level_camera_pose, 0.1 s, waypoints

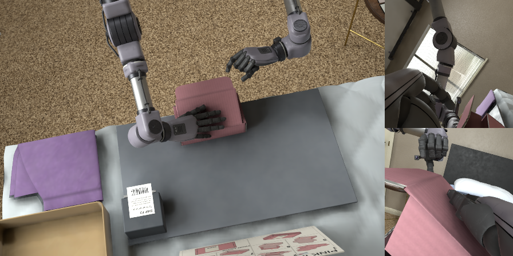R -118 1465 823, 30 85 42, 94 -35 3, 30, tips 56 104 75, 30 144 97, 5 154 102, -20 144 99, -37 90 109. L 28 1360 945, -64 64 -42, 71 71 0, 33, tips 15 -14 124, 23 -79 125, 5 -43 74, -11 -40 66, -27 -38 60. Base. Camera 2216, -8 87 48, 100 9 0
R470866456530585542594465503030t500500500i500500500m500500500r500500500l500500500 L507840486436564458571571500033t500500500i500500500m500500500r500500500l500500500 B500500500

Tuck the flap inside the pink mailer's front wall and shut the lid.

R470866456531586541593464504030r500501499l499503499 L505840490435563457570571499032m500500501r500500501l500500501
